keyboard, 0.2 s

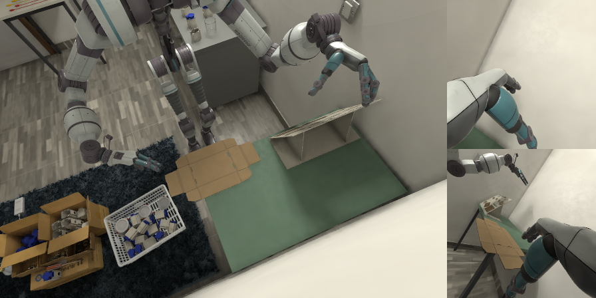R -442 961 411, 54 83 -13, 81 -55 -19, 119, tips 21 -13 152, 30 128 154, 6 130 155. L 289 538 439, -37 37 -85, -84 26 48, 119, tips 21 13 152, 30 -130 154, 6 -130 154. Base. Camera 1820, -8 89 45, 100 9 0

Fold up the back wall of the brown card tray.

B -25 -25 -4.7
